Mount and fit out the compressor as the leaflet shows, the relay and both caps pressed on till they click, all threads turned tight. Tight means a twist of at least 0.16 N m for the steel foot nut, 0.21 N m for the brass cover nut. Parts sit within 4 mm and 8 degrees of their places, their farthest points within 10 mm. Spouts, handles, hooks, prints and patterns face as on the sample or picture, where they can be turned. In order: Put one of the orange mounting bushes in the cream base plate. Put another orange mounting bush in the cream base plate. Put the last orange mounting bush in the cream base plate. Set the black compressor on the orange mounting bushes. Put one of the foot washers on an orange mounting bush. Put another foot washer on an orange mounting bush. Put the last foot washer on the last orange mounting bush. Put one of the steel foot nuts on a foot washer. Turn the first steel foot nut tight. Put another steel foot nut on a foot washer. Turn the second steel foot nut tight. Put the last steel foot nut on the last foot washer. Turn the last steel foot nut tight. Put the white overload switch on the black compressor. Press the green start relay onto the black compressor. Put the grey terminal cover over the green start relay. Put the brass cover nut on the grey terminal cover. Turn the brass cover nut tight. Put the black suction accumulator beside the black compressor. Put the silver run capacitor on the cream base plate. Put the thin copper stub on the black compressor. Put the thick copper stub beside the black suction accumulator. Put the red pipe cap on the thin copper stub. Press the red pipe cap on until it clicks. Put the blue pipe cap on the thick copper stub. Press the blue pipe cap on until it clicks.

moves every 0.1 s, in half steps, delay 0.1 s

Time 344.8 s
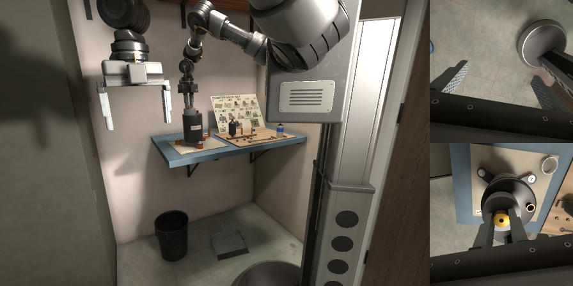C516 R467530542500600500573500568025e493431491 L463519360500600500586500551110e479428304

R501500497500534500500
R501500497500514500500
hold
R501500497500500500500
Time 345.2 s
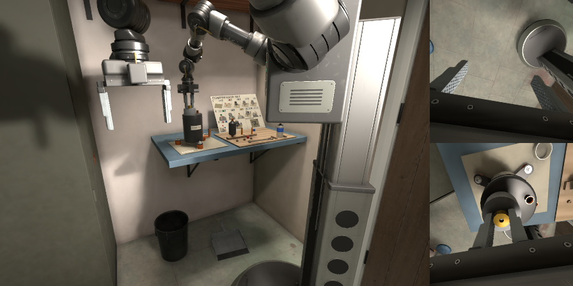C516 R467530542500600500586500550025e492431491 L463519360500600500586500551110e479428304

hold
hold
R501500497500520500500
R501500497500546500500e500498500
R501500497500580500500e498502496
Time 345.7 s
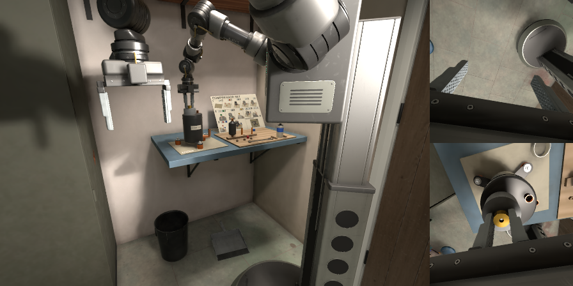C516 R467530542500600500591500542025e493431491 L463519360500600500586500551110e479428304

R501500497500604500500e497506495
R499500498500618500500e499502498
R499500498500622500500e500500500
R499500498500624500500e501496502
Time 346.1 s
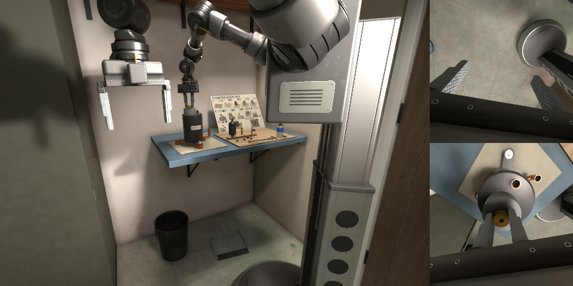C516 R467530542500600500596500471025e492431491 L463519360500600500586500551110e479428304

R499500498500622500500e499502498
R500500500500610500500
R500500500500588500500
R501500502500560500500
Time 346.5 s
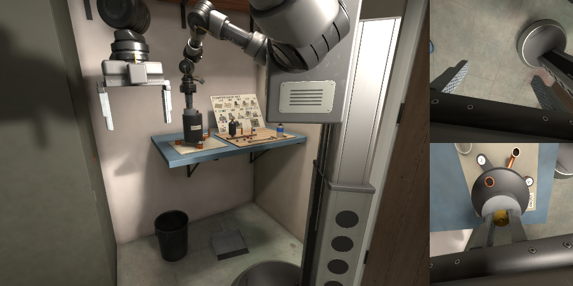C516 R467530542500600500549500413024e492431491 L463519360500600500586500551110e479428304

R501500502500540500500
R501500502500522500500
hold
hold
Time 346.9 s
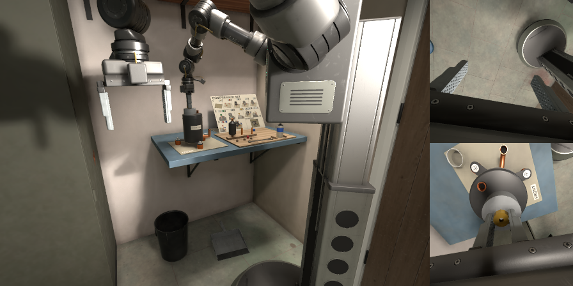C516 R467530542500600500529500404024e493429492 L463519360500600500586500551110e479428304

R500500500500506500510
R500500500500506500509
hold
hold
R500498500
